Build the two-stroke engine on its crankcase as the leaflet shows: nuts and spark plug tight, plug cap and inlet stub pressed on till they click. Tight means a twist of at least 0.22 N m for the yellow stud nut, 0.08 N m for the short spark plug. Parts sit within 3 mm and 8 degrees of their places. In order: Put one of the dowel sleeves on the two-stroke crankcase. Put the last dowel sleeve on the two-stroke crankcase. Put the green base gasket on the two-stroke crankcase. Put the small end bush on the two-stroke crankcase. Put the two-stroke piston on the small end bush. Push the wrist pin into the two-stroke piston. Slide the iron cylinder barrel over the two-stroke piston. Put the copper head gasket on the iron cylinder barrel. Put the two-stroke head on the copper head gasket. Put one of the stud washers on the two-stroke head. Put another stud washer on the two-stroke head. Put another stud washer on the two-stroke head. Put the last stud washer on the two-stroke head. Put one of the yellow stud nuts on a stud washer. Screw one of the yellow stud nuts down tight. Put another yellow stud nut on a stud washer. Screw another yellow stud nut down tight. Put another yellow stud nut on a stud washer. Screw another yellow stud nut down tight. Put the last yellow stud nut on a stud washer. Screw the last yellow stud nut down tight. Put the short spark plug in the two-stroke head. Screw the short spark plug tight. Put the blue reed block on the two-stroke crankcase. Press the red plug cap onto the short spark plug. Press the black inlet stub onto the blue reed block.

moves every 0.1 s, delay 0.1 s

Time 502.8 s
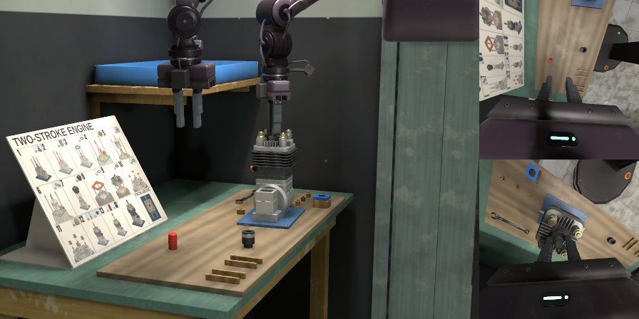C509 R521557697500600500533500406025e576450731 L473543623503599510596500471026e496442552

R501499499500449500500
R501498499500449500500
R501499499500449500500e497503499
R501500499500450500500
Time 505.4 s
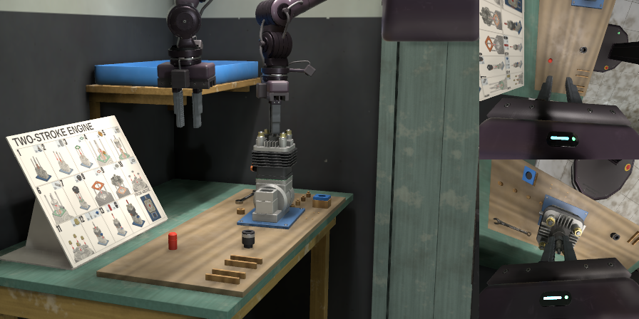C509 R521557697500600500505500400015e578455732 L473543623503599510596500471026e496442552

R501499498500552500500
R501499498500552500500
R501499498500552500500e500505500
R501499498500552500500
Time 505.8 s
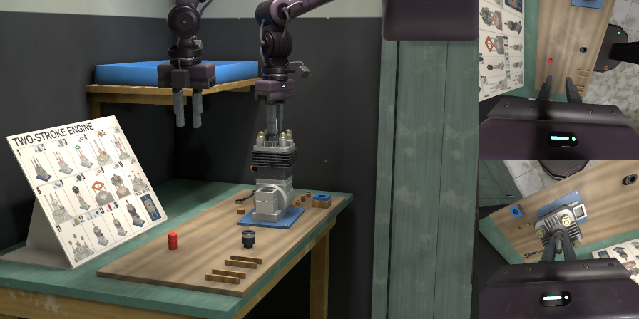C509 R521557697500600500431500427015e580459733 L473543623503599510596500471026e496442552

R501499498500552500500
R501499498499552500500
R501499498499552500500e499505499
R501499498500552500500
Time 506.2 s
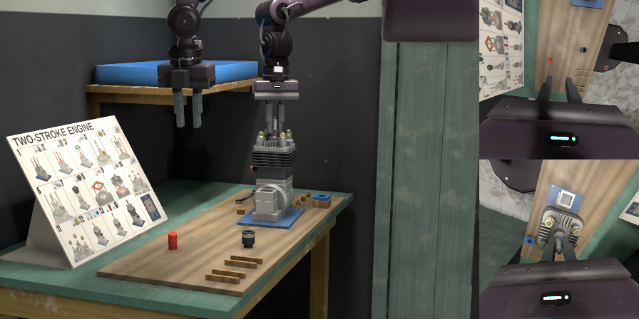C509 R521557697500600500400500499015e581462733 L473543623503599510596500471026e496442552

R501499498500552500500
R501499498500552500500
R500499498500552500500e496502498
R500499498500552500500e495494499
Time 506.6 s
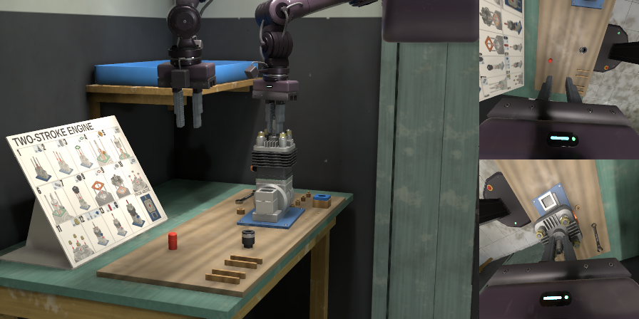C509 R521557697500600500430500572015e581464733 L473543623503599510596500471026e496442552

R500499498500552500500
R500499498500552500500
R500499499500552500500e497499499
R500499499500551500500
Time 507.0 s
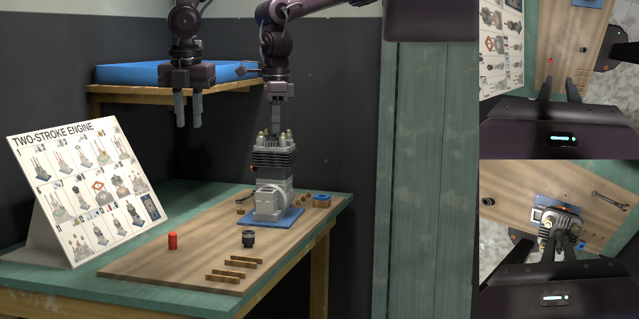C509 R521557697500600500493500600015e581464733 L473543623503599510596500471026e496442552

R500499499500536500500e497499499
R500499499500515500500
hold
hold
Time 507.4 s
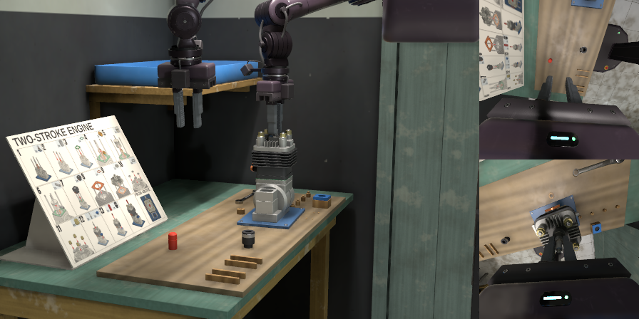C509 R521557697500600500553500585015e580463733 L473543623503599510596500471026e496442552

hold
hold
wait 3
R500499499500500500510
hold
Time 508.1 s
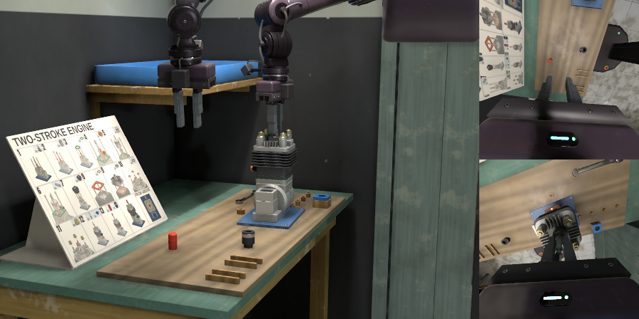C509 R521557697500600500553500585015e580463733 L473543623503599510596500471026e496442552

hold
R501499499
hold
hold
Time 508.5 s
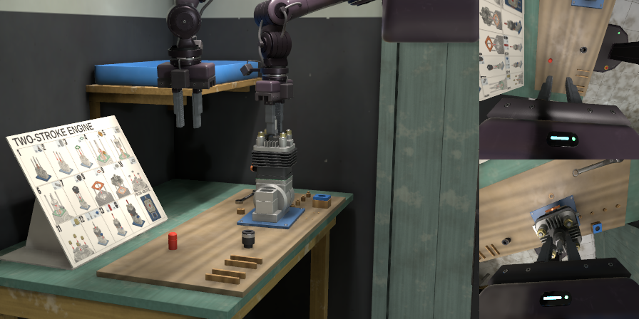C509 R521557697500600500553500585025e580463733 L473543623503599510596500471026e496442552

R502499499500497500500
R501499499500494500500
R501500500500492501500
R501500499500491501500
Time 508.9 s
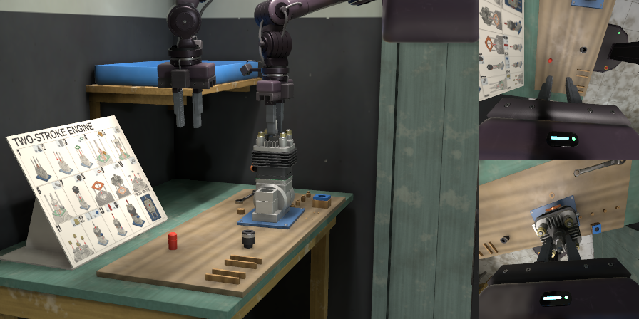C509 R521557697500600500549500587025e580463733 L473543623503599510596500471026e496442552

R501500499500481500500
R501499499501464500500
R501499499501453500500
R500499499500450500500e495492499
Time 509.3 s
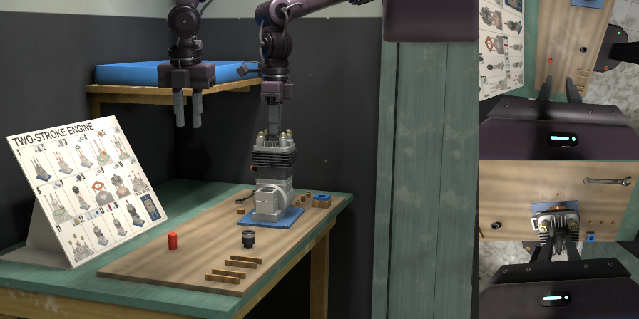C509 R521557697500600500518500598025e581463733 L473543623503599510596500471026e496442552

R501499499500450500500
R501499499500450500500
R501499499500449500500
R501499499500449500500e494492498
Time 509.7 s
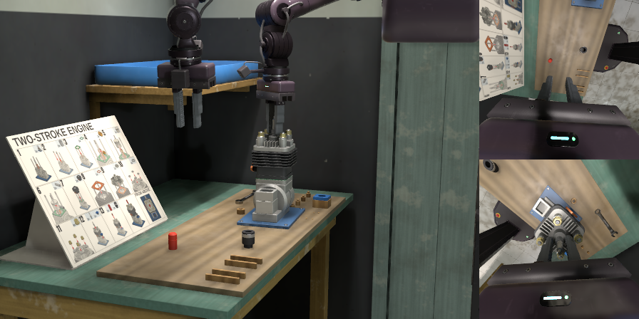C509 R521557697500600500444500583025e580460733 L473543623503599510596500471026e496442552

R501499499500449500500
R500499499500449500500
R501499499500450500500
R501499499500450500500e495493498
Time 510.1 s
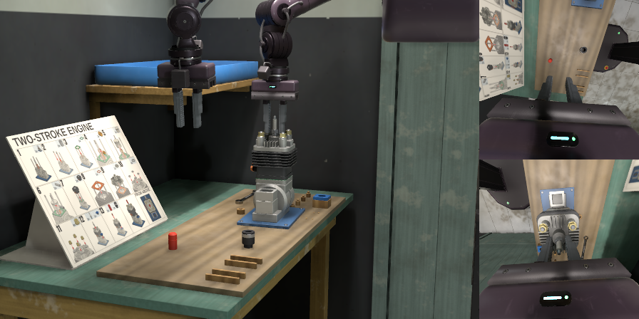C509 R521557697500600500402500518025e578457733 L473543623503599510596500471026e496442552

R501499499500449501500
R501499499500449501500
R501499499500450500500e493490497
R501499499500450500500
